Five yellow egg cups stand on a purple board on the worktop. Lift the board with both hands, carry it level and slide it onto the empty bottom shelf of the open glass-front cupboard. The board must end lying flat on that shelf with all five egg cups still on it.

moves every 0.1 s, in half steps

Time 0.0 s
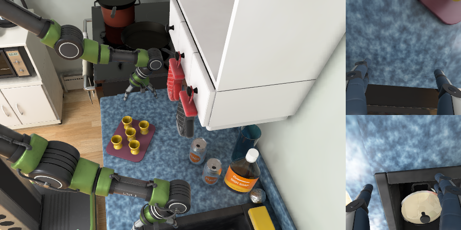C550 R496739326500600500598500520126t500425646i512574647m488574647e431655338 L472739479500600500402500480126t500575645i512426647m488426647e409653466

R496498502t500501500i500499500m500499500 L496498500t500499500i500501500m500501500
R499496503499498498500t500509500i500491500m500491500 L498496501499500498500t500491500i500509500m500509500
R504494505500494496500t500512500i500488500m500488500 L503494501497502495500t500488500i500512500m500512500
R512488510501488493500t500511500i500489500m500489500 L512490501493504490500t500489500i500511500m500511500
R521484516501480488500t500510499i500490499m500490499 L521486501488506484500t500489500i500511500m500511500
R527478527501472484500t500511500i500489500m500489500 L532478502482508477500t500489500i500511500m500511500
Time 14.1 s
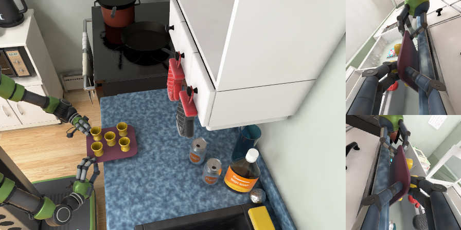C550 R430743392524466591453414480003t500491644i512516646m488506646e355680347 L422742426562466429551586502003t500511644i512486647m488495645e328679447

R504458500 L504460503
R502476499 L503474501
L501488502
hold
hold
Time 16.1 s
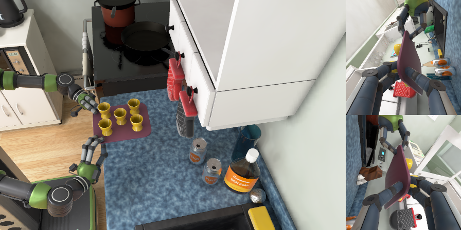C550 R446698387526466590453414481003t500491644i512516646m488506646e342677350 L439698421561466428550586502003t500511644i512486647m488495645e315676448

R536370482501502497500 L539370488
R536370482 L537368489499502498500
R534368483501502497500 L537368489
R532368484 L535368490
R532368484 L532368489
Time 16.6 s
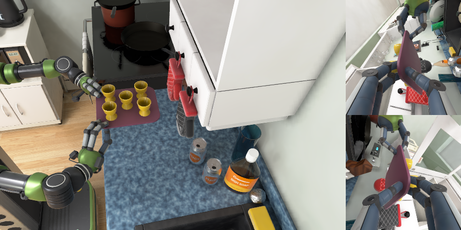C550 R454671384527466590452414481003t500491644i512516646m488506646e346678350 L447671419560466428550586501003t500511644i512486647m488495645e319677450

R532368484 L532366489
R532370484 L532368489
R535372485 L534370492
R536374487 L537374493501500497500
R541376489 L539376494
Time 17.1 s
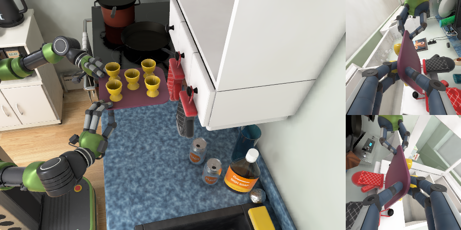C550 R461645381527466590452414481003t500491644i512516646m488506646e360680347 L454644416560466428550586501003t500511644i512486647m488495645e332680452

R542380491 L543378497
R547384491 L546382498
R547388492 L549386500
R553394494 L552394501t500480490i500521490
R556402497 L555402504
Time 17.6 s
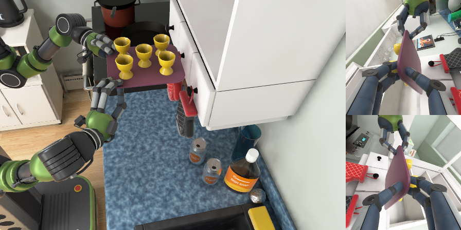C550 R471621380527466590452414481003t500491644i512516646m488506646e382679341 L465621415559465427551586501003t500511644i512486647m488495645e356680453

R563414501 L561414506
R568430502 L567430510
R574448506 L573448513
R578466509 L577466516
R580482510 L580482519
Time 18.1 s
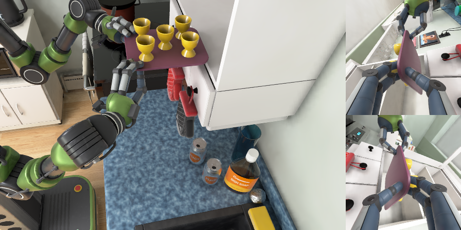C550 R486608381527465590452414481003t500491644i512516646m488506646e403673338 L479608416559465427551586500003t500511644i512486647m488495645e378675454

R583494511 L583494520
R584502512 L581502520
R582508513 L581508520
R575508512 L574508519
R565508510 L564508518
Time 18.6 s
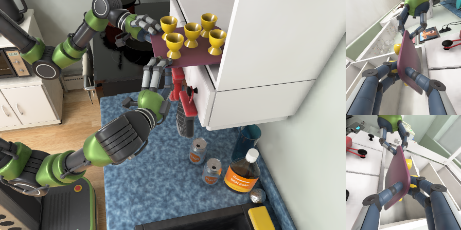C550 R503608384526465590452414481003t500491644i512516646m488507646e414668339 L497608419559465427551586500003t500511644i512486647m488496645e390669456

R550506507 L549504514
R536504505 L532504511
R519500502 L518500509
hold
Rt500520490i500479491
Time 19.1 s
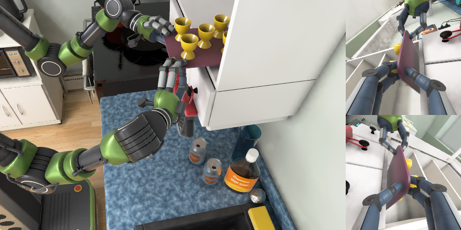C550 R511609386527465590452414481003t500491644i512516646m488507646e418665339 L505609420559465427551586500003t500511644i512486647m488496645e394667456

R499498498
hold
hold
R504500500 L504500507
R512502501 L511502508
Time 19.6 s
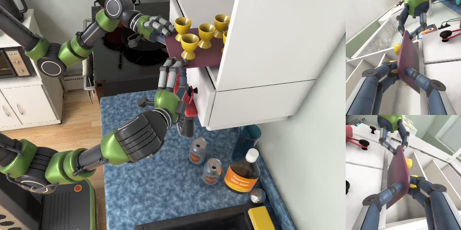C550 R512610386527465590452414481003t500491645i512516646m488506646e419665339 L505610420559465427551586501003t500511644i512486647m488496645e394666456

R521506503 L520504510
R531508505 L530508512
R534510506 L533510513
R534512506 L533512513
R524510504 L523508511
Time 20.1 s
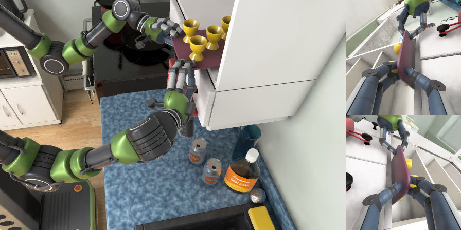C550 R518612387527465590452414481003t500491645i512516646m488506646e422663340 L511612422559465427551586500003t500511644i512486647m488496645e397664457

R514504502t500515493i500484493m500488494 L513504509t500485493i500517493m500511495
Rt500505498i500494498m500496498 Lt500495498i500506498m500504498
Rt500499500i500501500m500501500 Lt500501500i500499500m500499500
Rt500498500i500502500m500502500 Lt500502500i500498500m500498500
R497500499t500498500i500503500m500504500 Lt500503500i500497500m500497500
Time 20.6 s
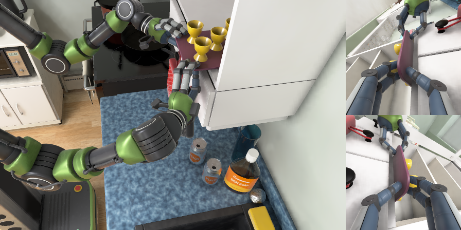C550 R520612387527465590452414481008t500488645i512517647m488508646e423662340 L513612422559465427551586501008t500514645i512484647m488494646e398664457

Rt500497500i500504500m500504500 Lt500503500i500496500m500496500
Rt500491499i500507500m500512500 Lt500509500i500493499m500487500
Rt500490500i500504500 Lt500509501i500496500m500487501
Ri500501500m500509501 Lt500506501
Rt500497501 Lt500505501
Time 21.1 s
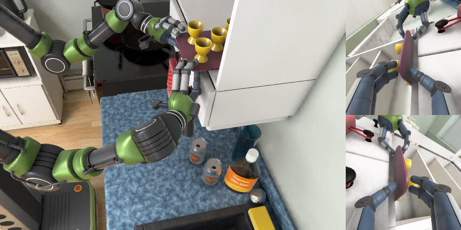C550 R520612387527465590452415481027t500477645i512523647m488519646e423662340 L513612423559465427551586501024t500521645i512479647m488481646e398664457

hold
Rt500501500i500499500m500501500
Lt500504501m500499500
Lt500505501
hold
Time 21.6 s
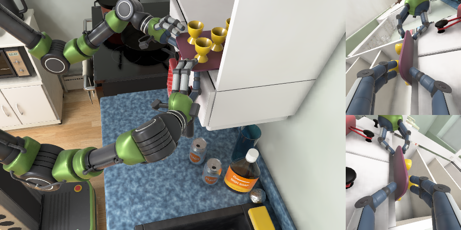C550 R520613387527465590452415481026t500478646i512521647m488521647e423662340 L513612423559465427551586501025t500521645i512479647m488479646e398664457

hold
Lt500506501
hold
R499498503
hold
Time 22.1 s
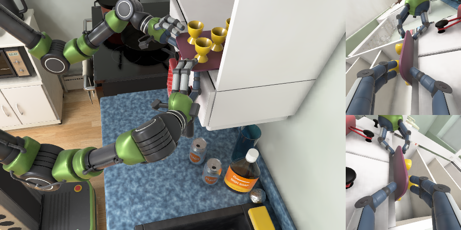C550 R520613387527465590452415481026t500478646i512521647m488521647e423662340 L513612423559465427551586501026t500522645i512479647m488479646e398664457

Lt500506501
Lt500506502
hold
hold
R492500502497502499500 L496502500504498500500
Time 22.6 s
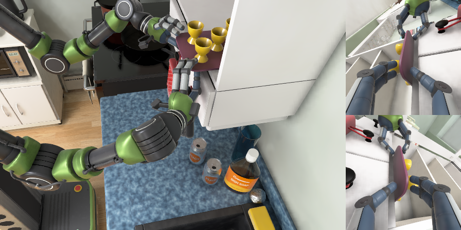C550 R520612387527465590452415481026t500478645i512521647m488521647e423662340 L513612423559465427551586501027t500522646i512479647m488479646e398664457

R485500501492506497500 L489504496509494500500
R469500500484510494500 L473504491518490500500
R455498500475514490500 L460504486526486498500
R442494499467518487500 L447500483533482499500t500501500
R437492499462520485500 L441496480540480500500t500496499
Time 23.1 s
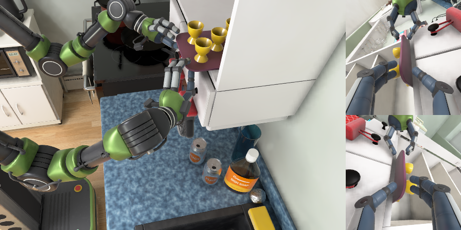C550 R515613387532475591447415495026t500478645i512521647m488521647e419665341 L508614421565475428551585516031t500527647i512479647m488479646e395666455

R441490502459522484500 L447494479546478502500
R452490506455522484500 L457492481548478503500t500496499
R467488510450520484500 L473490482551478504500
R478486513448520485500 L483488484552480506500
R486486516446518486500 L491484482554482507500
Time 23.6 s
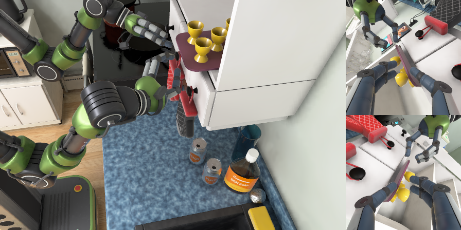C550 R505612388545501589440426531026t500478645i512521647m488521647e417666344 L500613417576501435544574551027t500523646i512479647m488479646e395666449

R486484518447516488500 L493484481555484509500
R486484518446514491500 L493482481554486511500
R488484517447512492500 L494482483551488513500
R490486516451508495500 L496484487546490513500
R494488514456506497500 L499486489542492513500
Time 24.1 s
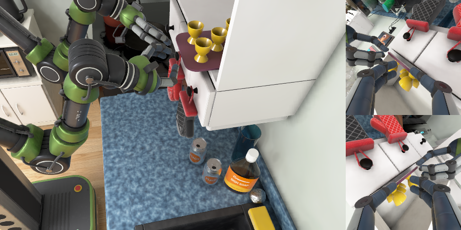C550 R504610391554530579440449561026t500478645i512521647m488521647e424661353 L500610413580530448532551579027t500522646i512479647m488479646e404658439

R504490513468504498500 L508490494532496511500
R514494511477504498500 L517492498521498507500
R526496512 L526494503
R532498511 L533496508505498502500
R537496513 L539496512
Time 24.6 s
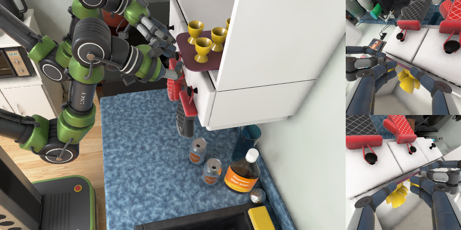C550 R508609393556541572440460570026t500478645i512521647m488521647e429656358 L504609413579542455528540587026t500522645i512479647m488479646e410652435

R545496514498498501500 L543496515
R552494515 L550494516
R558492518 L557494517
R563492520 L563492520500500500500
R568494520 L566492521
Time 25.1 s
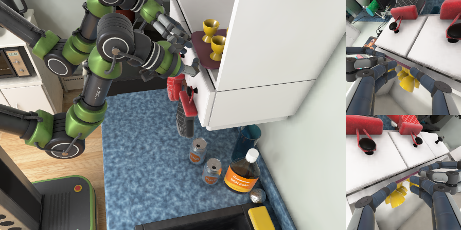C550 R519608396555542572440460569026t500478645i512521647m488521647e434651359 L516609416579542456527540588026t500522645i512479647m488479646e415647437

R568496520497500499500 L564494522
R562498518 L561496519502500499500
R547498515 L548500517
R532498511 L534500510
R516498506 L516500506500498500500t500502500
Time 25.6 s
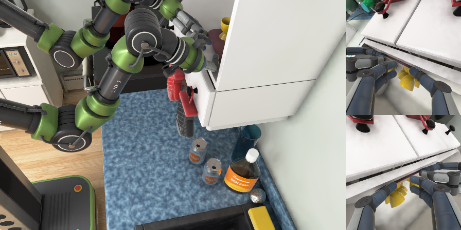C550 R532608400555543572440461570026t500478645i512521647m488521647e439645361 L528608420579543456528539588025t500521645i512479647m488479646e420640439

hold
Lt500503501
Lt500504501
hold
Lt500504501
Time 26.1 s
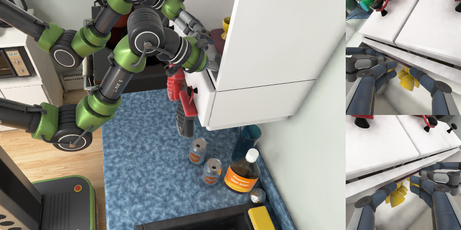C550 R533608400555543571440461570026t500478645i512521647m488521647e439645361 L529608420580543457527539588025t500521645i512479647m488479646e421640439

R494498501 L495498503
R488496499 L487496502
R473492495 L473492500
R456488488502498499500 L454488498499502498500t500503501
R437486480505496497500 L434486497496504495500t500502501
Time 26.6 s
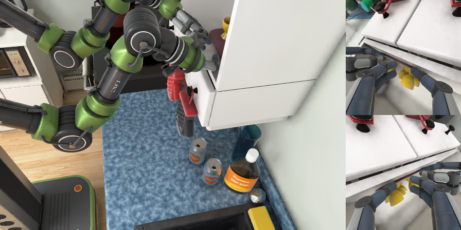C550 R530607399555543572440461570026t500478645i512521647m488521647e438646361 L526607420580542457527539588029t500524646i512479647m488479646e420641439

R422486472511492495500 L417486498492508493500t500499500
R413488467514490493500 L406490499490510489500t500498499
R412492465517488494500 L404494500488512488500t500497499
R422494469515488495500 L416496501488512488500
R440496478512490497500 L435496503488510490500
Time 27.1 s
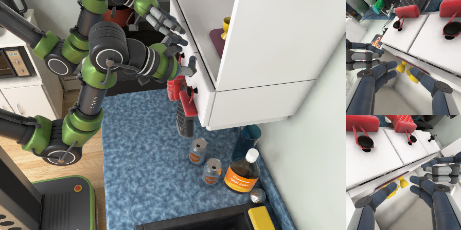C550 R513605392552533579434457562026t500478645i512521647m488521647e432654354 L508605419579533449535543583027t500523645i512479647m488479646e411652441

R462498485508492498500 L457498503
R479500494
R490498498502498499500
hold
hold
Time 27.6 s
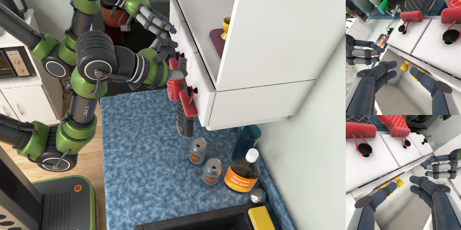C550 R509605390550530581432456558026t500478645i512521647m488521647e429657351 L503605419579530446538544581027t500522645i512479647m488479646e408655442

R496498502
hold
hold
L496498502
L496498502
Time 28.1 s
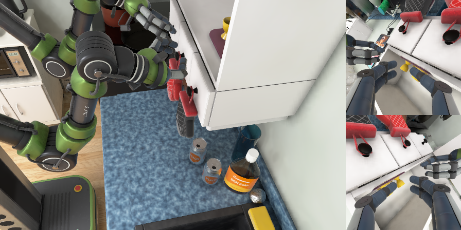C550 R508605391550530581432456558026t500478645i512521647m488521647e429657351 L503605419579530446539544581027t500522645i512479647m488479646e408655442

hold
hold
hold
hold
hold
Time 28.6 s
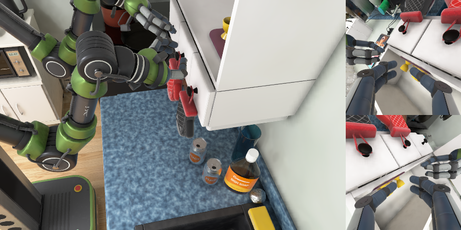C550 R508605391550530581432456558026t500478645i512521647m488521647e429657351 L503605419579530446539544581027t500522645i512479647m488479646e408655442

L496498502
hold
hold
hold
hold
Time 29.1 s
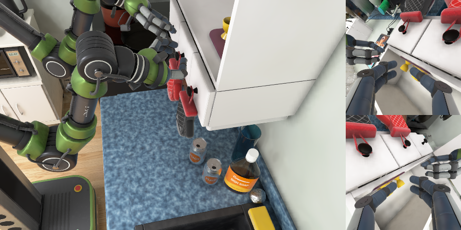C550 R509605391550530581432456558026t500478645i512521647m488521647e429657351 L503605419579530446539544581027t500522645i512479647m488479646e409655442

hold
hold
hold
hold
hold
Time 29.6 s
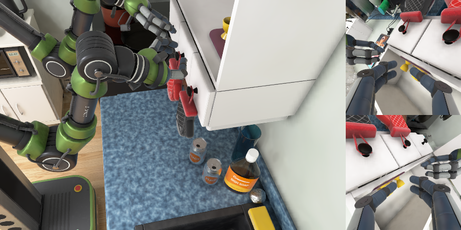C550 R508605391550530581432456558026t500478645i512521647m488521647e429657351 L503605419579530446539544581027t500522645i512479647m488479646e409655442

done
